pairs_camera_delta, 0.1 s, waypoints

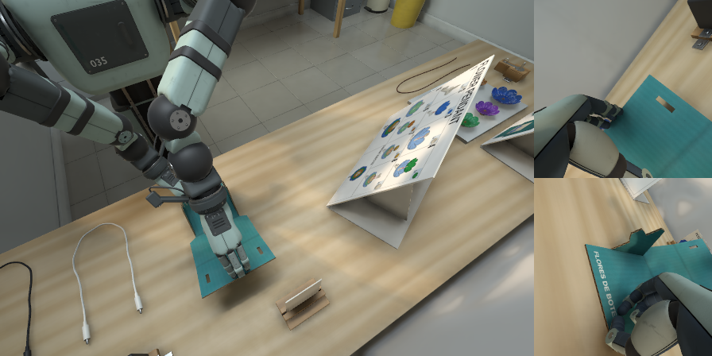R -215 53 716, 6 57 82, 88 36 -32, 0, tips 14 31 90, 15 48 92, 6 36 62, -8 34 56. L -82 144 509, 4 55 83, -46 -73 51, 81, tips 13 10 103, 18 -89 104, 4 -94 105, -11 -90 102. Base. Camera 608, -5 -57 -82

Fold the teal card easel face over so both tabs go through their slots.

R: position x=-1 y=+4 z=+5 rotation rx=+0.2 ry=-0.4 rz=+0.4 grip=+4 thumb thumb_x=+0 thumb_y=+0 thumb_z=+0 index index_x=-3 index_y=+11 index_z=+7 middle middle_x=+0 middle_y=+0 middle_z=+0 ring ring_x=+0 ring_y=+0 ring_z=+0 | L: position x=-3 y=-17 z=-16 rotation rx=+0.7 ry=-0.2 rz=+0.1 thumb thumb_x=+0 thumb_y=+0 thumb_z=+0 index index_x=+0 index_y=+0 index_z=+0 middle middle_x=-1 middle_y=+14 middle_z=+1 ring ring_x=+0 ring_y=+0 ring_z=+0 | base forward=+0 left=-1 turn_left=+0.0
